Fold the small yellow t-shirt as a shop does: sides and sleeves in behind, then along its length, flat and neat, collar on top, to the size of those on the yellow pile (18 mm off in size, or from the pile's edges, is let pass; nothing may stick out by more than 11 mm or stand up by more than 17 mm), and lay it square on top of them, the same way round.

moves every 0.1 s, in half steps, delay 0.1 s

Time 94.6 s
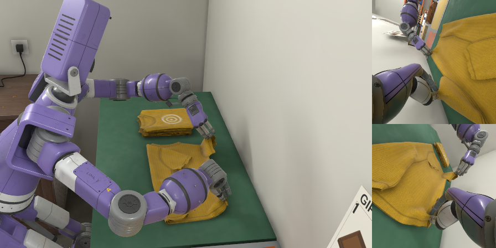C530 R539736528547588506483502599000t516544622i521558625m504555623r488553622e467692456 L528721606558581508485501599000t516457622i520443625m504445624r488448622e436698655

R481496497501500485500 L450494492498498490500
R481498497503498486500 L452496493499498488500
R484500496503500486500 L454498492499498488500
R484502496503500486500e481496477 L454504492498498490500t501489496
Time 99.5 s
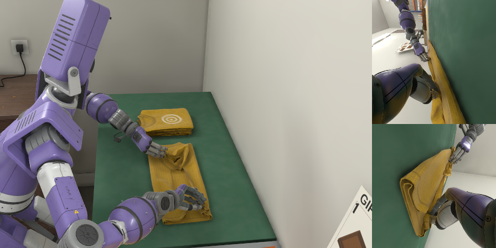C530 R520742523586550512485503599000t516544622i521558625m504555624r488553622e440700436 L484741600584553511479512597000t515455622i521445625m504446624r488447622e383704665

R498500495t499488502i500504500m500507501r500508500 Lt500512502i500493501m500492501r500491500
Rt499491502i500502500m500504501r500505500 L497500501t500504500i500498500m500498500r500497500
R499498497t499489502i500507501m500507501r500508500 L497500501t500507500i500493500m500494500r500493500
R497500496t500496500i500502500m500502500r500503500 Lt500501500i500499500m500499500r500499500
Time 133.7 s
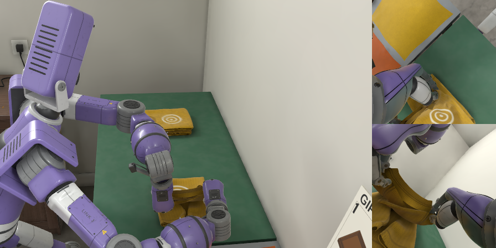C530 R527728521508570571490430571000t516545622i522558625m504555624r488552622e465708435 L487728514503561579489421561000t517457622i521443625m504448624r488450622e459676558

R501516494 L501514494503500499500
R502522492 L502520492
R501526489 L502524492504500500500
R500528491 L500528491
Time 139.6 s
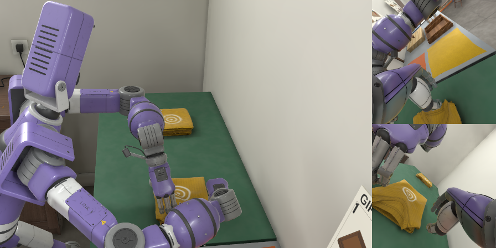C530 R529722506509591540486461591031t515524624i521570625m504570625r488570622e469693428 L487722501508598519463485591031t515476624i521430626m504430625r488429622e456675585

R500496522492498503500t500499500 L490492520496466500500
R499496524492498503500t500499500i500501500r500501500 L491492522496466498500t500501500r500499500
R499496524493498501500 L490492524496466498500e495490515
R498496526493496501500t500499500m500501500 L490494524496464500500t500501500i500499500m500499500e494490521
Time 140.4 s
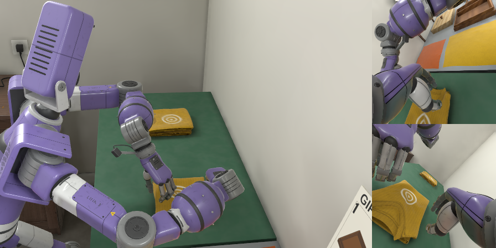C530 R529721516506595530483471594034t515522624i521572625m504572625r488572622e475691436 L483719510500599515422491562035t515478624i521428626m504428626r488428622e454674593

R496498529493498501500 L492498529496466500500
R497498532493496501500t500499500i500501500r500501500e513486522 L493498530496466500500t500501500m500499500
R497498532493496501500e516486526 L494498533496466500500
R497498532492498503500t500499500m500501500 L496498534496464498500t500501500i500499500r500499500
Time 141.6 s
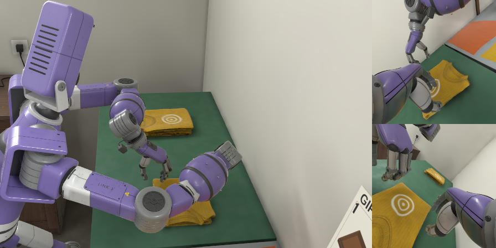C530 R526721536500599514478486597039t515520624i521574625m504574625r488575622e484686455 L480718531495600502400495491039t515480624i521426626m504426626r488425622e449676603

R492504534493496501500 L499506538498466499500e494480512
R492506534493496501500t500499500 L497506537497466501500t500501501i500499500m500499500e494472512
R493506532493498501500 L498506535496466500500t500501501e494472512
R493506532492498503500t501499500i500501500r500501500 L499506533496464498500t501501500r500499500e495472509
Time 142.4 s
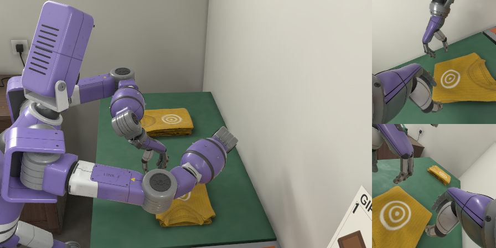C530 R523723549497600503475497597042t515518624i521576625m504576625r488576622e486684470 L480721545497600494417494444043t515482625i522424626m504424626r488424622e446667608

R493508523493498501500 L504512522496464498500e501478498
R494508521493498501500t500499500m500501500 L505514521496466498500t500501500i499499500e502484496
R494514520492498503500 L506516519496466500500e503494495
R494512520492496503500t500499500i500501500r500501500 L509516518496466500500t500501500m500499500r500499500e504502493
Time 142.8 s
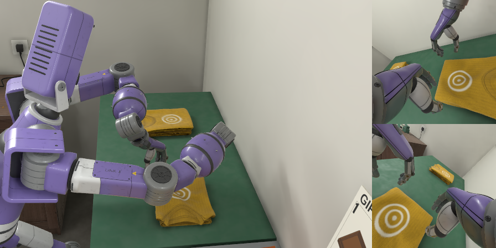C530 R521725554496600497473502596044t515517624i521577625m504577626r488577622e486683477 L480724550500600491434493425044t515483625i521424626m504423626r488423622e446663608

R493516519493496501500 L509518518496466500500i500499500e504498493
R494518517493498501500t500499500m500501500 L507520517496466500500t500501500e505496491
R495518515493498501500 L509518513496464498500e505504494
R495516513493498501500t500499500i500501500r500501500 L510518512496466498500t500501500i500499500m500499500r500499500e505510494
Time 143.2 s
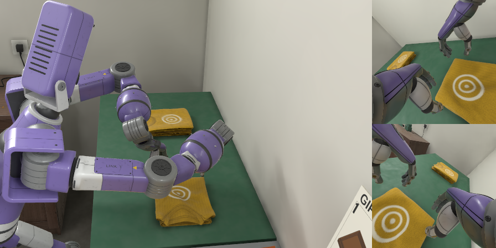C530 R520727557495600492471506595045t515517624i521577625m504577626r487578622e486682484 L482727553503599488452491413046t515484625i521423626m504423626r487422622e447662607

R494516512490496502500t500499500 L508518511496466498500
R495514511 L508516511496468500500
R495514511496498500500 L506516510497480501500
R498514508497500501500 L507514508500492500500
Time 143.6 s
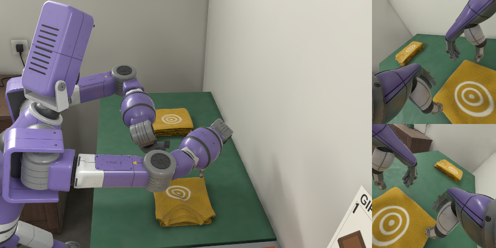C530 R519731560494599486468512594047t515516624i521578625m504578626r487578622e485682490 L484731556507599486478488403048t515484625i521422626m504422626r487421622e448665605

R497508505 L504508505
hold
R500500500 L500500500
hold
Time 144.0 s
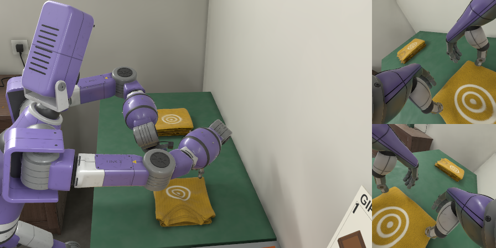C530 R518733561494599485468513594047t515516624i521578625m504578626r487578622e484683492 L485733557508599486482488402048t515484625i521422626m504422626r487421622e448666605

Ri500499500 L500502500i500501500
R502508501 L500508500
R501516503t500501500m500499500r500499500 L499516502t500499500m500501500r500501500
R498522504 L500520504
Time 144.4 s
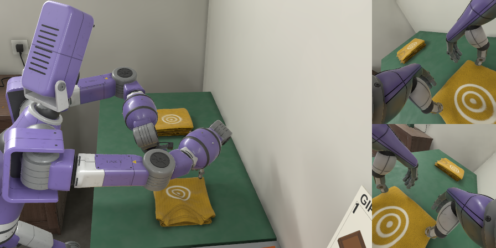C530 R518734561494599485468513594047t515516624i521578625m504578626r487578622e484683492 L485734557508599486481488403047t515484625i521423626m504422626r487421622e448667605

R498522504 L500522504498500499500i500501500r500502500
R501520503498500499500t500505500i500497500m500498500 L498522504t500499500m500501500
R501520503t500502500i500498500r500499500 L498520504
R500520504t500503500i500498500 L498520504t500499500i500501500m500501500
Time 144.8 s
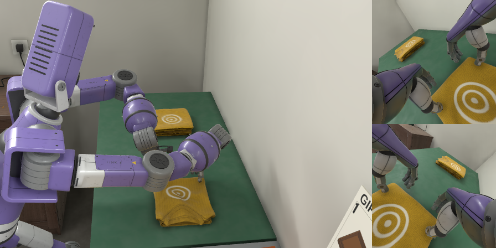C530 R518738562494599484468513594043t515518624i521576625m504576626r487578622e483685493 L485739558508599485481487403045t515483625i521423626m504423626r487423622e448670606

R498520504t500499500i500501500 L501520503499500502500
R499516502 L499516502
R499512502 L500512500
R500508500 L500508500
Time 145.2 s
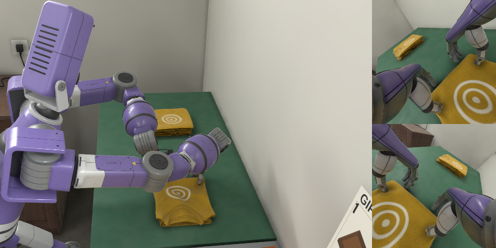C530 R518742562494599484468513594042t515518624i521576625m504575626r488577622e482687495 L485742559507599485481487403044t515483625i521424626m504424626r487423622e447672606

R500508500i500499500 L500508500
R500510500 L500508500
R500510500t500502500i500498500m500498500r500497500 L500508500t500497500i500502500m500502500r500502500
R501506498498500499500t500504500r500493500 L499506497498500499500t500495499i500504499m500502499r500507500e502498496
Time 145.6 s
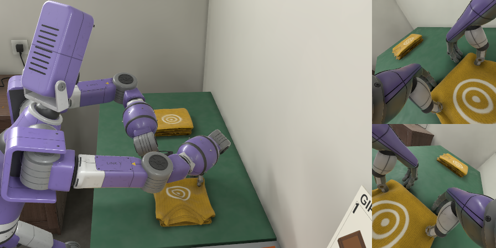C530 R518744562494599484468513594042t515518624i521575625m504575626r488577622e482687495 L485744559507599485481487403044t515483625i521424626m504424626r487423622e448673606

R502502496t500502500i500498500m500498500r500497500 Lt500498500i500503500m500503500r500503500
R502500496498500499500t500503500i500498500r500496500 L499502497t500497500i500502500m500502500r500505500
R502500496498500499500t501509498i500494499m500496499r500496500 L499500497497500501500t501489498i500506499m500504499r500504500
R502500496t500503500i500496500m500497500r500498500 L500500496t501478495i500512497m500507498r500505500
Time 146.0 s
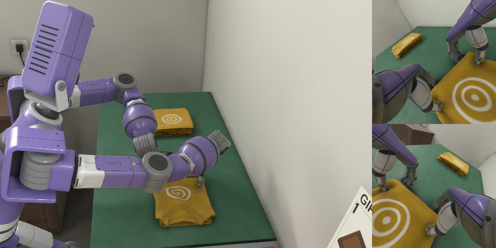C530 R518744562495598483468515594037t515521624i521573625m504573625r488571622e482688495 L485745558508598484481486403037t515480624i521428625m504427625r487429622e448673606

R502500496498500499500t500505499i500497499m500497499r500497500 L500500496497500501500t502475493i500515497m500508498
R502500496496498498500t501513497i499493499m500496499r500497500 L500502496497502501500t501481494i500512497m500507498r500504500
R502500496496498500500t502523493i499488497m500493498r500496500 L499502497496502500500t501488496i500508498m500506499r500505500
R502502496496500500500t502520494i499488497m500493498 L497502496496500500500t500492498m500505500r500505500
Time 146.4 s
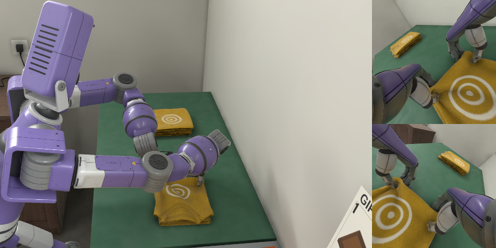C530 R519744561496598481468517593024t516529623i521568624m504569624r488568622e482687495 L485744557507598482481484403008t517460620i521439623m504435623r488434622e447673606

R500502496496500498500t501513496i500491498m500494499r500497500 L498500495t500491497i500508498
R500500496496500498500t501509497i500492498m500495499r500496500 L500500496495500502500m500504499r500503500
R503500495495500497500t501510496i500491498m500495499r500496500 L500502496t501490497i499510498m500505499r500503500
R502500496494500499500t501511496m500495499r500496500 L499502497495502502500
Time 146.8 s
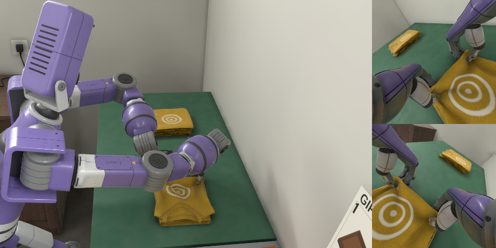C530 R519744560496597478468520593005t517541620i521560623m504562623r488563622e482687496 L484744556507597478481480404006t517459621i521440624m504438624r487439622e447673607

R502502496494500499500t501512495i500490497m500495499 L500502496493502501500t501488495i499511497m501505499r500503499
R502500496492498498500t501513495m500495499r500497500 L500502496490500502500t501486494i500512496m501506498r500503499
R502500496493498496500i500489497m500494499 L499502497492500503500
R501500498495500497500t501514495 Lt500487495m500505499r500502500
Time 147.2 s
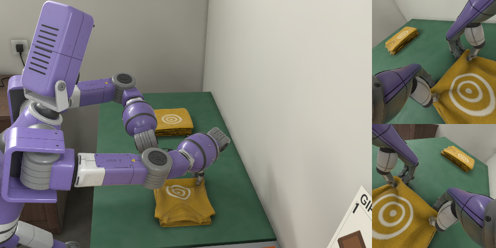C530 R519744559498596473468525591004t517541621i521560624m504560624r488559622e482686498 L484745555505596473481475405005t517460622i521440625m504440624r487442621e446674609

Rr500498499 L499500497498500499500t500488496i499511497
Rt500513495m501494498r500498499 Lt500489496i499510497
Rt500514494i499488496r500497500 L500502500t500486495i499512496m500505498r500502500
Rt500516494i499487496m501493498r500498500 Lt501483493i499514495m500506498
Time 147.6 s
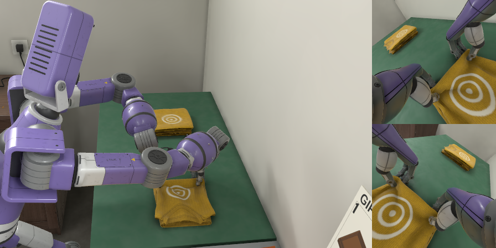C530 R519744559499596471468527591003t517541622i522560625m504559624r487557622e482685498 L484744555506596472480473406005t517460622i521441625m504441624r487444622e445674609

Lt501482493
Rt500517493i499487495 Lm500506498
Rt500518492i499486495m500492497r500498500 Li500514495m501506498r500501500
Lt501481492i500515494m501507497
Lr500502500
hold
Ri499485495
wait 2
R500492500502500501500t500519492i498485494m500492497r500498500 L501494498502500501500
R501484498 L499484497
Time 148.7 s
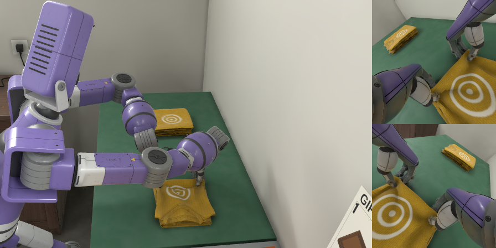C530 R519744559499596471468527591003t518540622i522559626m504558625r487554622e482685498 L484744555505596472480473406004t518460623i522441625m504442625r487446622e445674609

R500478496504500500500 L500478496504500500500
R499476497504500500500t501520492 L499476497506500501500
R499472497506500501500m501492497 L498472495
R499470497e508484479 L497470496506500501500e505476491
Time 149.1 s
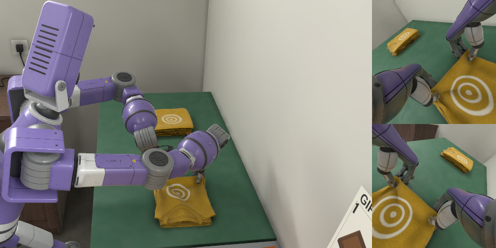C530 R519740558498596474468524592003t517541623i521559626m504558625r487553622e483684495 L484741554505597475481476405004t518460623i522441625m504442625r487447622e446672608

R498470495506500501500t501520491i499484494 L497468496506500501500e506474492
R496468494506500501500m500491496r500499499 L497468496506500501500e506478488
R496468494506500501500 L496468494506502501500
R496466495506500501500 L496468495506502501500
